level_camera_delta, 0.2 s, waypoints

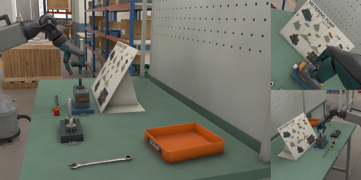R -253 232 1137, 1 100 -2, 92 0 38, 9, tips 15 28 122, 15 67 123, 6 36 87, -8 32 78, -18 32 70. Base. Camera 388, 1 26 97, 100 -3 0

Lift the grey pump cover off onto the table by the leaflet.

R525501468502510500499t500500500i500500500m500500500r500500499l500500499 B500500500
